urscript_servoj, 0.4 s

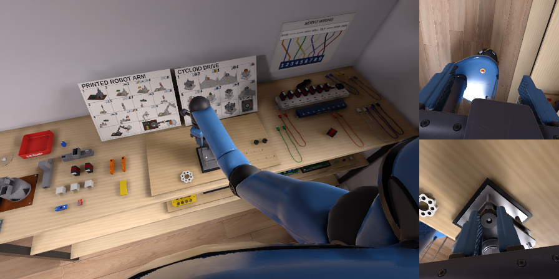R joints -11 28 68 0 -96 142, 595 -111 981, 0 0 -100, 76 -65 0, 24. L joints 86 -2 115 0 -113 0, 102 548 1012, 0 1 -100, 100 -8 0, 94. Torso joints 845. Base. Head -15 57. Camera 98 -18 1758, 53 -14 -84, -26 -97 0
servoj([-0.2000, 0.4947, 1.1821, -0.0001, -1.6747, 2.4752]) # right
rq_move(190) # right
servoj([1.5038, -0.0350, 2.0086, 0.0000, -1.9662, -0.0082]) # left
rq_move(0) # left
set_torso([0.845])
set_base([0.000, 0.000, 0.0000])
set_head([-0.2586, 0.9928])

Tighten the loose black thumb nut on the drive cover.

servoj([-0.2001, 0.4958, 1.1792, -0.0002, -1.6732, 2.5212]) # right
rq_move(255) # right
